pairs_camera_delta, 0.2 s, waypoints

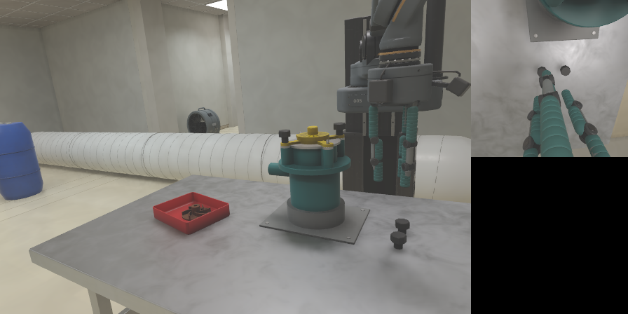R 303 33 588, 10 96 26, -14 -24 96, 42. Camera 1104, -9 -97 -23

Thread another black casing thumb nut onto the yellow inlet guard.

position x=+8 y=+54 z=+2 rotation rx=-2.7 ry=-19.2 rz=-5.1
